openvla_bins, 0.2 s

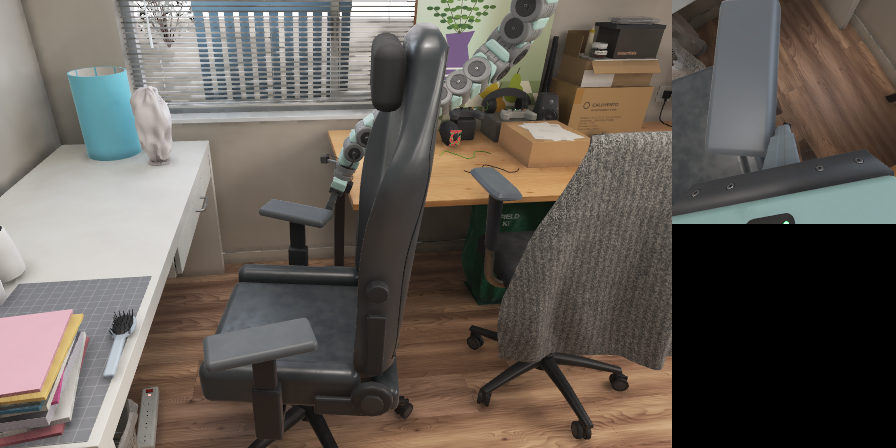R -29 -45 1674, -35 81 47, 14 -45 88, 0. Base. Camera 1449, 1 -88 -47

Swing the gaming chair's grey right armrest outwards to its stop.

128 128 128 127 129 128 1 128 128 128
